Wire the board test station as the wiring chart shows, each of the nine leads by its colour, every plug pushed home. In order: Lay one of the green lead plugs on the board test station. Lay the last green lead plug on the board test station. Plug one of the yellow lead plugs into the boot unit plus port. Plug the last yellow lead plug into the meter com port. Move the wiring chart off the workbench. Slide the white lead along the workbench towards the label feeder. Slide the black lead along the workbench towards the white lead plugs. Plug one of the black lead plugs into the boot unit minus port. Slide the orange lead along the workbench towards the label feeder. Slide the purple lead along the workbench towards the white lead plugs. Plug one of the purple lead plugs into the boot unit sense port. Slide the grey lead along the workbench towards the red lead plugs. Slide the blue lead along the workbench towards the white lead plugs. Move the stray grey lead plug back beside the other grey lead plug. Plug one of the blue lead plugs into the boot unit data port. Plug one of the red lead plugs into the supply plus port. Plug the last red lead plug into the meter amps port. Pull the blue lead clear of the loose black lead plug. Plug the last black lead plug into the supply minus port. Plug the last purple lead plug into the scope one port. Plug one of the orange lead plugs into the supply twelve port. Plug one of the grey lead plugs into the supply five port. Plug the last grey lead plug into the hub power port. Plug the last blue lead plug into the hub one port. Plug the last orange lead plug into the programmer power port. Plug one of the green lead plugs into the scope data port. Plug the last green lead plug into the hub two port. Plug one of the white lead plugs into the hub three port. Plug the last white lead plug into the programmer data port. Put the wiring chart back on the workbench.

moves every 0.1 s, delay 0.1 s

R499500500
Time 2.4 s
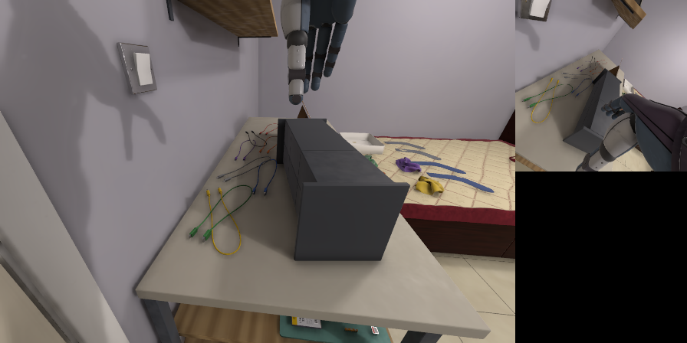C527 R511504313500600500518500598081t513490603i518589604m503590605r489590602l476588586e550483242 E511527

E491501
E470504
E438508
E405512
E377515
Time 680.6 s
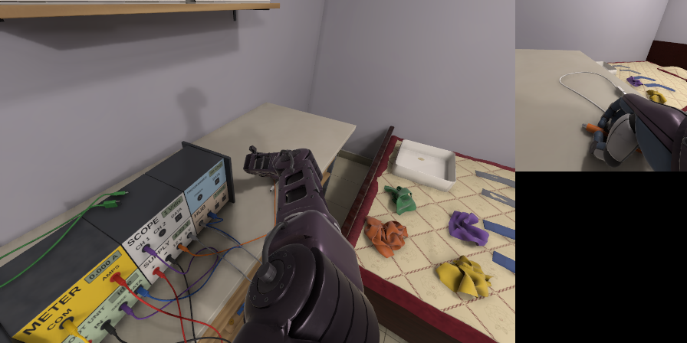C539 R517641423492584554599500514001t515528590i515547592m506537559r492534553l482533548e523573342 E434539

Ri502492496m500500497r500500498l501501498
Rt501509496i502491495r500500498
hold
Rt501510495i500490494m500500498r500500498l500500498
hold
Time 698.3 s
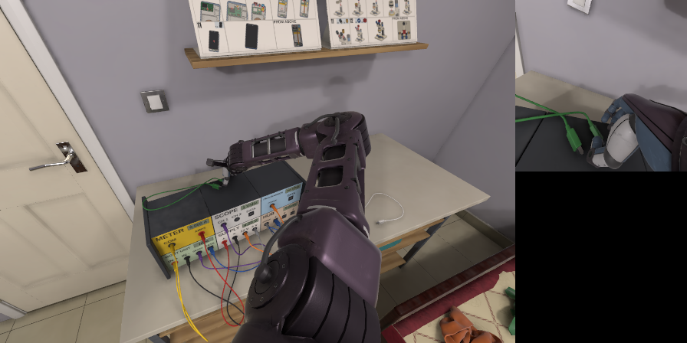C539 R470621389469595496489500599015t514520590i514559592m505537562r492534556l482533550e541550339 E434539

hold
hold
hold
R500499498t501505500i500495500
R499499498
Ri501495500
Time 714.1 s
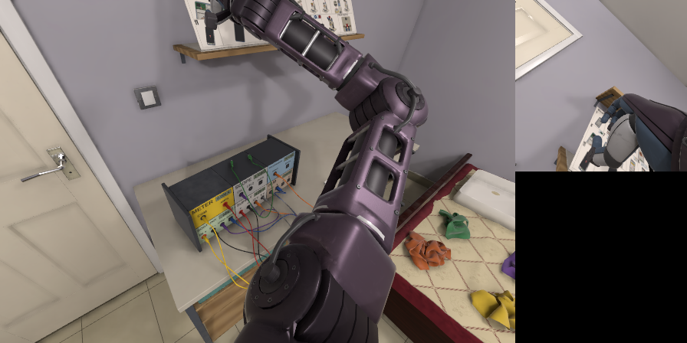C539 R471500399446545571477411539013t514521590i514557592m505536562r492534555l483533550e552533331 E434539

R495494500502500503500
R493490501503500505500
R493486502504501508500e485520514
R495483504505503511500e478526518
R499482508504505515500e473532519
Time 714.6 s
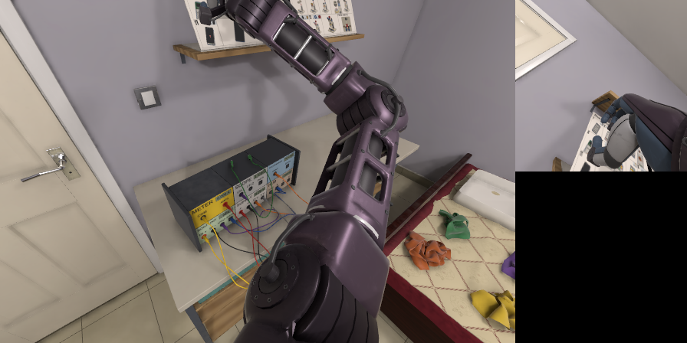C539 R469495400443537573485408535013t514521590i514557592m505536562r492534555l483533550e548537334 E434539

R505485513503506518500e468535519
R513490518501509521500e463540519
R522498525498512523500e458544514
R530512531493514525500e454546511
R537531538488517526500e451548506
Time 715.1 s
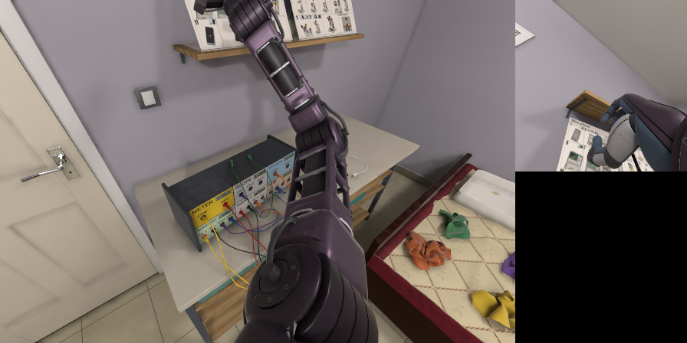C539 R477491411446517582526410535013t514521590i514557592m505536562r492534555l483533550e528559344 E434539

R540553541483519526500e449550500
R540575541478520524500e448550493
R535595536474521522500e448547488
R530613530469521519500e449544482
R521627519466520516500e452540478
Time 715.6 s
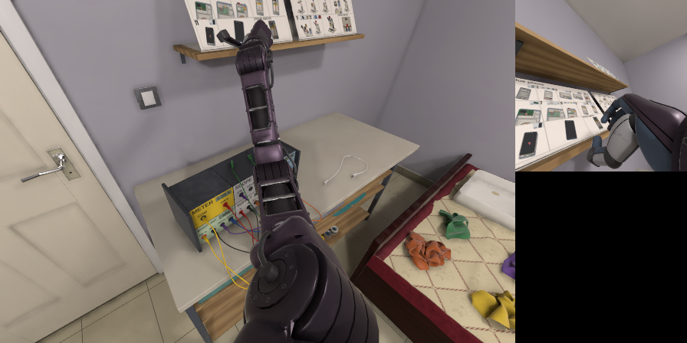C539 R496530430465532588569445547013t514521590i514557592m505536562r492534555l483533550e504583340 E434539

R513635507464517513500e456535475
R504635494463514510500e461530473
R497626482465511508500e466525474
R493610474468509505500e472520476
R491591471473507503500e478515480
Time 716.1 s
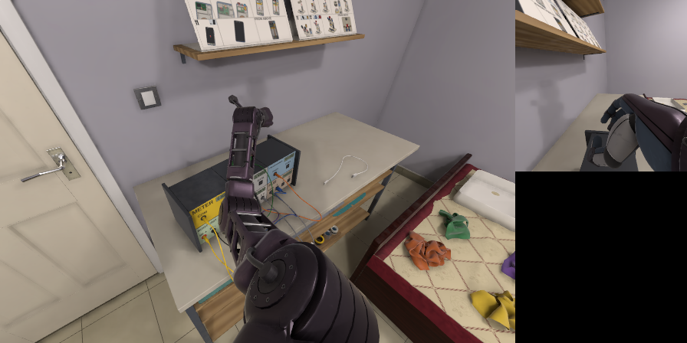C539 R499588428473569567585485550013t514521590i514557592m505536562r492534555l483533550e489596329 E434539

R492568474479505502500e484510485
R494544481486503501500e490506490
R497522489492502500500
hold
hold
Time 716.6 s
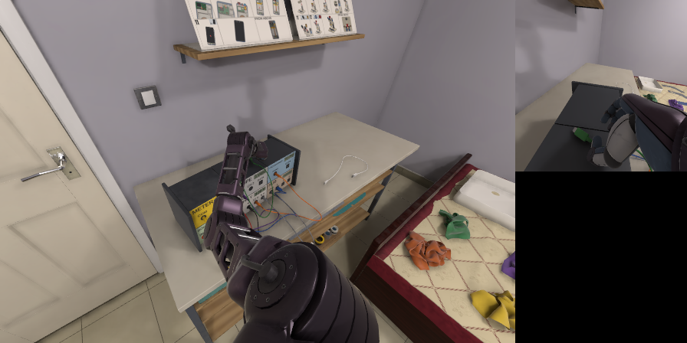C539 R496614419475584548588500547013t514521590i514557592m505536562r492534555l483533550e481601322 E434539

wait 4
R501499499
hold
R501499499
hold
hold
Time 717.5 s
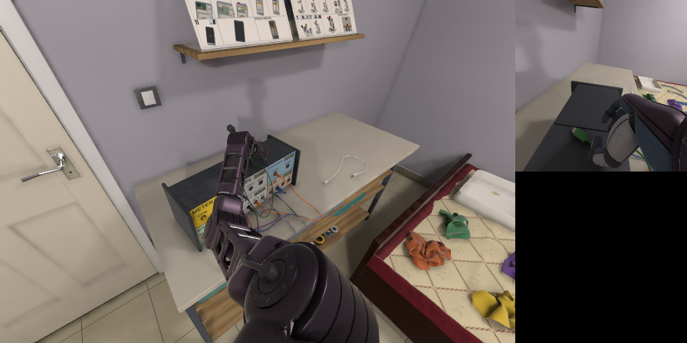C539 R496614419475584548588500547013t514521590i514557592m505536562r492534555l483533550e482601322 E434539

R495505507501500501500
R491511515
R491515515502500501500
R494515509
R498514502
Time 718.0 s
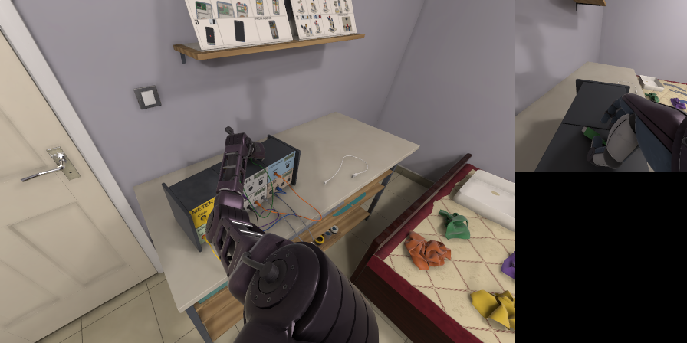C539 R494619424474583549588500547013t514521590i514557592m505536562r492534555l483533550e483599324 E434539

R499511499
R500507498
hold
hold
hold
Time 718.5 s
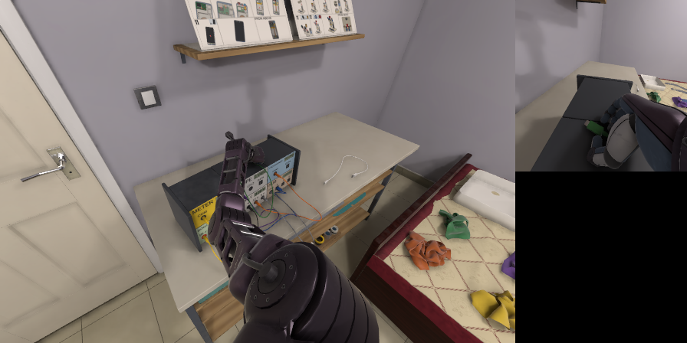C539 R493623424474583549588500547013t514521590i514557592m505536562r492534555l483533550e484600324 E434539

Rt501505500i501495500
hold
Ri501495500
Ri500495500
Rt500501500i500495500
Rt500502500i500495500
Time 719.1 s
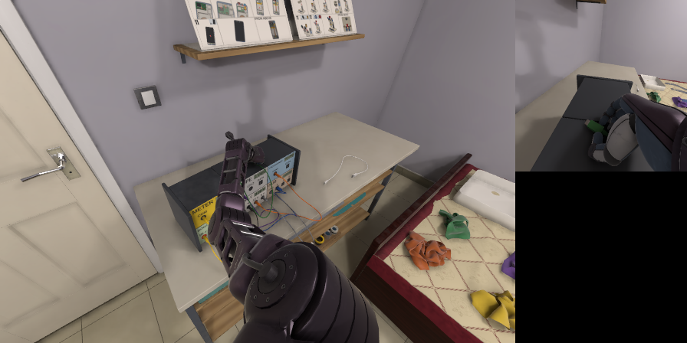C539 R493623424474583549588500547006t515526590i515551592m505536562r492534555l483533550e484600324 E434539

Rt500501499i501497498
Rt501507496i502491494m500500498r500500498l500500498
Rt501513493i503486490m500500497
Rt502515492i503486490r500500497
Rt502517492i503484490m500500497l500500498
